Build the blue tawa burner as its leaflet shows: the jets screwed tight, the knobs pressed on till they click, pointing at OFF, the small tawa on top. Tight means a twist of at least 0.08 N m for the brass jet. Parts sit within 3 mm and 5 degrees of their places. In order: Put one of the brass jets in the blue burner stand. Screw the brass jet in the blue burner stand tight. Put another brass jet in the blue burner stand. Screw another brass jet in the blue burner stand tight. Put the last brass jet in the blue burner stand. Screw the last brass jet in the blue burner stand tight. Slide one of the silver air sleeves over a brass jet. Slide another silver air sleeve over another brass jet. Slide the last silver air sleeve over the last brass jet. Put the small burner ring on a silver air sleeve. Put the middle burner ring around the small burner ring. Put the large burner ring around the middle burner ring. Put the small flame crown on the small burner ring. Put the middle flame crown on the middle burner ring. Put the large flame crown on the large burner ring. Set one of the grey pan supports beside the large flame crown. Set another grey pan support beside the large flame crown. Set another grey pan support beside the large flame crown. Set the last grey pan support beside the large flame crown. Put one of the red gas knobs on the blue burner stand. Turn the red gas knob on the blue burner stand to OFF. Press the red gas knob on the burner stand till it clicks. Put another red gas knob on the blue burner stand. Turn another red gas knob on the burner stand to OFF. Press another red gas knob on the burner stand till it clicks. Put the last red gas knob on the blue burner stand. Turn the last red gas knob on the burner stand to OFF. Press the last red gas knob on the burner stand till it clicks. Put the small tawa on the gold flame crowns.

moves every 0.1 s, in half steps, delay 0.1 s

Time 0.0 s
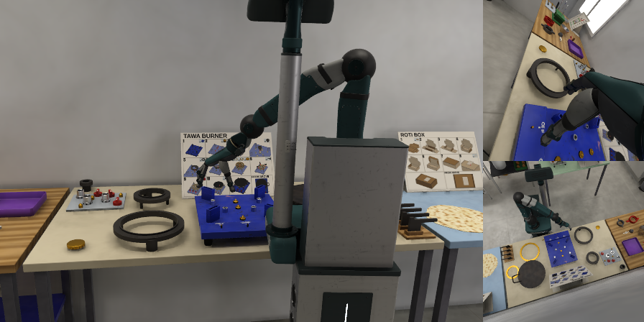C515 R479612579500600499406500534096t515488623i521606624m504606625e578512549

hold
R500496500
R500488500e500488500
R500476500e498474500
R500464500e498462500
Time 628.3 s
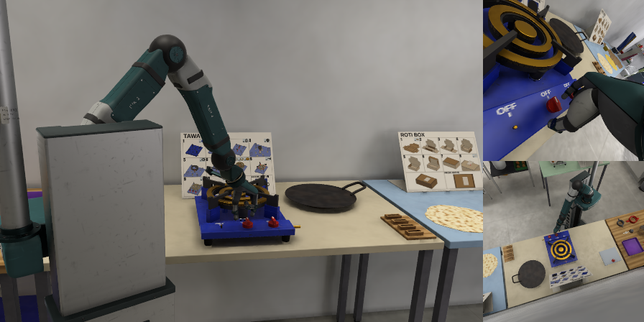C515 R503636579494600496579507561034t515513625i515580626m506543574e449506533

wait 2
R500500500
hold
R500504500
R500506500
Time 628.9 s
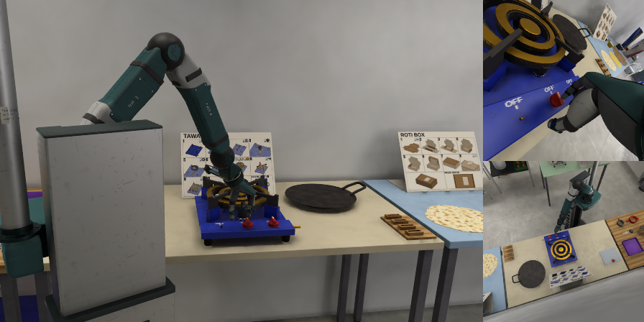C515 R501636577492599494579511560034t515513625i515580626m506543574e449506533

R500508500
R500508500
R500508500
R498510500
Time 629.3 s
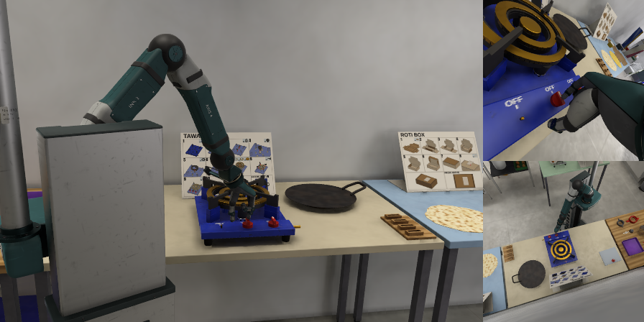C515 R501637578492599494579510560034t515513625i515580626m506543574e449506533

R498512500i499501500
R500500500500500500500
R498500500498500502500
Ri500501500
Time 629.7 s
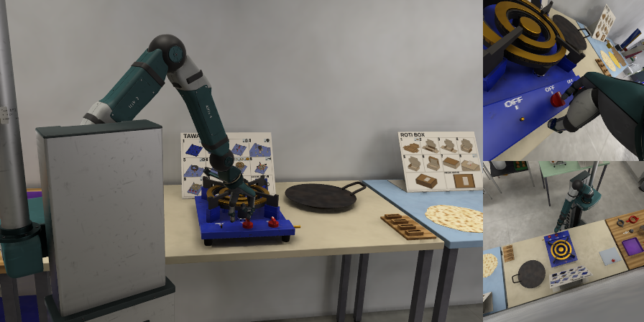C515 R501637578493600495579509561034t515513625i515580625m506543574e449506533

R500500498
hold
hold
R498456500
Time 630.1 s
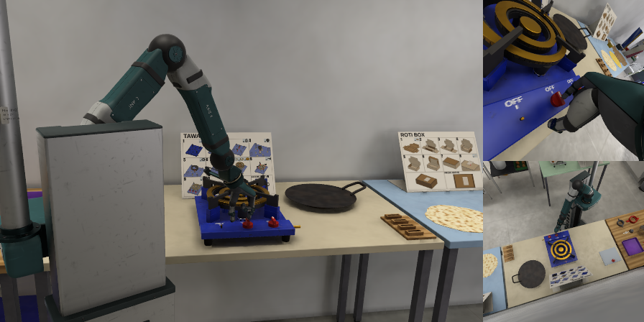C515 R501637578492599494579510561034t515513625i515581625m506543574e449506533

R496410500
R485392506500496500500
R472400517500492500500
R448432537500486500500
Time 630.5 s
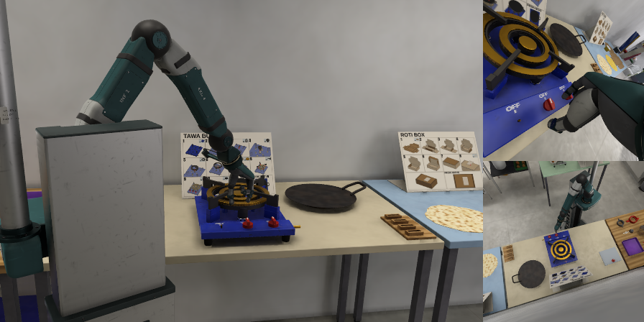C515 R499620579492600494578510562034t515513625i515581625m506543574e441498527

R424464552500480500500
R411484561500476500500
R405496564500474500500
R402500566502474500500
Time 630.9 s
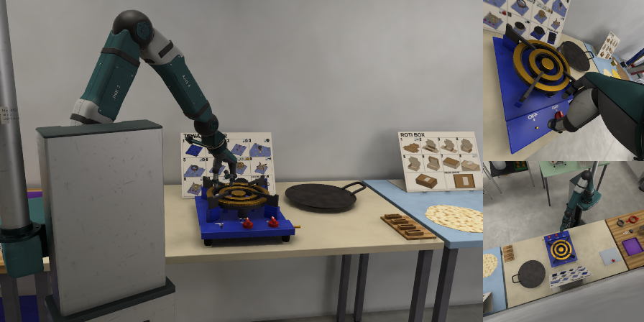C515 R484612589494600493567509573034t515513625i515581625m506543574e430493525

R402502566502474500500
R400500566502474500500
R400500566502474500500
R400500566502474500500
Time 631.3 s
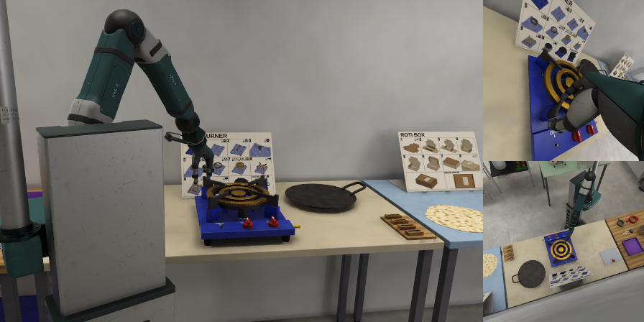C515 R464612602496600493552508585034t515513625i515581625m506543574e424492528

R400502566502474500500
R400502566504474500500
R398502566504474500500
R398500566504476500500
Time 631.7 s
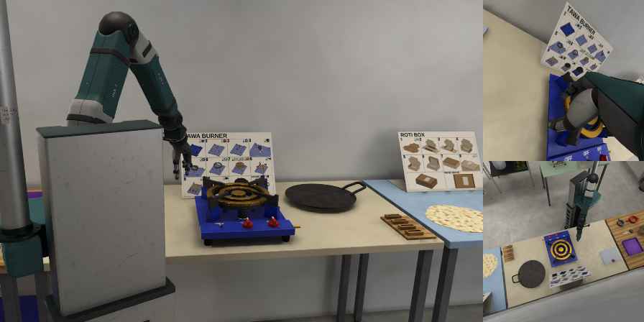C515 R445612616498600493535507594034t515513625i515581625m506543574e418493533

R400502566502476500500
R400500566502476500500
R401502564502478500500
R401500562504480500500
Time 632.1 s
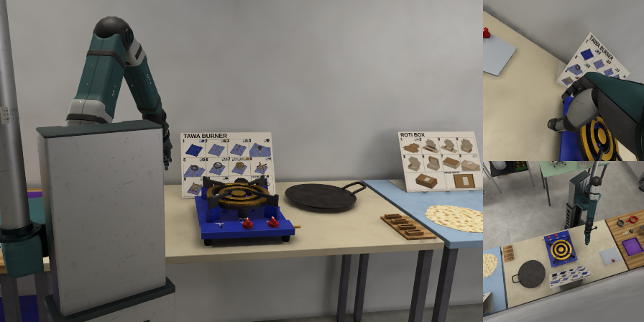C515 R425612629500600494517506598034t515513625i515581625m506543574e413496540

R399502564504480500500
R401502564504480500500
R401500562502482500500
R401500562502482500500
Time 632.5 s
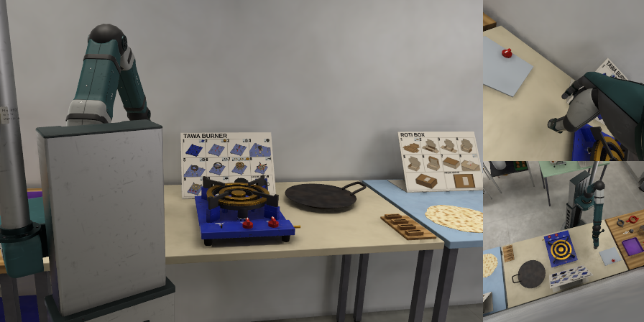C515 R405612643500600496502504600034t515513625i515581625m506543574e407500548

R403502562504484500500
R403502560504484500500
R403500560504484500500
R403500560504486500500
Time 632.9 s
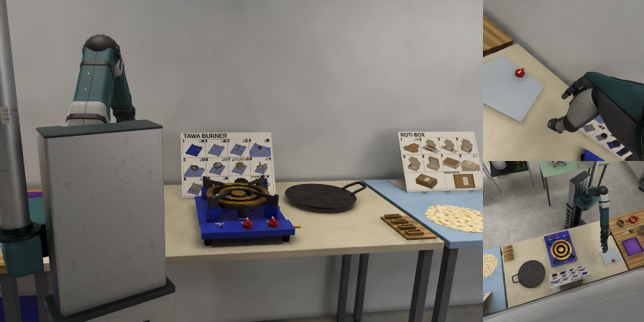C515 R382612657501600497488503599034t515513625i515581625m506543574e397509558

R405500562504486502500
R405500562502488502500
R405504560502488502500
R409516557504488500500
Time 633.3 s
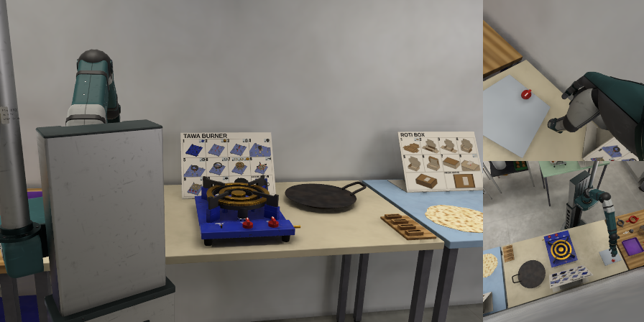C515 R362612671500600498479502598034t515513625i515581625m506543574e389521567

R418536552504490500500
R444566536504494500500
R468594521502496500500
R487606509
